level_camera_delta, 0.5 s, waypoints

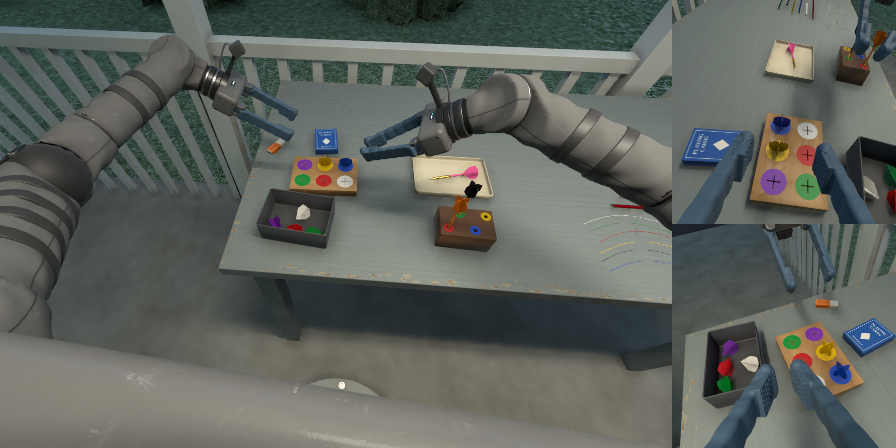R 71 424 477, -77 59 26, 30 -3 95, 14. L -114 458 604, 84 54 -4, -5 0 -100, 60. Camera 615, 0 83 56, 100 0 0

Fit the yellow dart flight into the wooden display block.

R500500500 L498496501500500500500
